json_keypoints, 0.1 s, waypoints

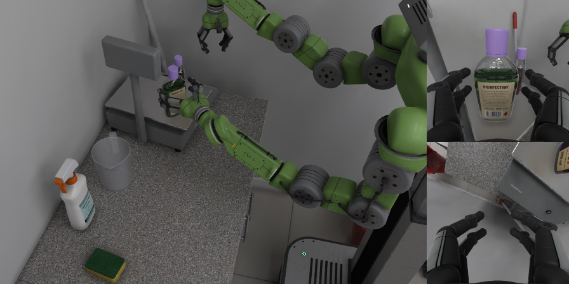R 650 -408 199, 0 0 -100, 91 41 0, 46, tips 18 -31 146, 18 31 146, -18 30 146, -18 -30 146. L 712 -115 213, 71 -69 -10, -70 -72 0, 96, tips 19 56 146, 18 -56 147, -18 -59 147, -18 54 147. Camera 368 967 1178, 13 -67 -73, -98 -22 2
{"right": {"points": [649.9, -407.9, 319.1, 619.7, -421.3, 199.0, 679.8, -393.9, 199.1], "thumb": [18.1, -31.1, 146.1], "index": [18.4, 31.0, 146.4], "middle": [-18.4, 30.3, 146.3], "ring": [-18.4, -30.1, 146.4]}, "left": {"points": [626.5, -32.0, 225.1, 671.9, -156.7, 212.4, 752.5, -73.4, 212.7], "thumb": [18.6, 55.6, 146.3], "index": [18.4, -56.3, 146.9], "middle": [-18.4, -58.5, 147.0], "ring": [-18.4, 54.4, 146.9]}}

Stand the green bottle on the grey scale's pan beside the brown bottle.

{"right": {"points": [649.5, -408.3, 318.9, 619.5, -421.5, 198.8, 679.2, -394.3, 198.9], "thumb": [18.2, -31.4, 145.9], "index": [18.4, 30.6, 146.3], "middle": [-18.4, 29.8, 146.1], "ring": [-18.4, -30.0, 146.6]}, "left": {"points": [619.8, -24.0, 229.3, 659.0, -154.7, 216.1, 751.6, -59.6, 216.7], "thumb": [18.6, 63.3, 146.1], "index": [18.4, -66.1, 146.6], "middle": [-18.4, -67.8, 146.6], "ring": [-18.4, 63.8, 146.7]}}
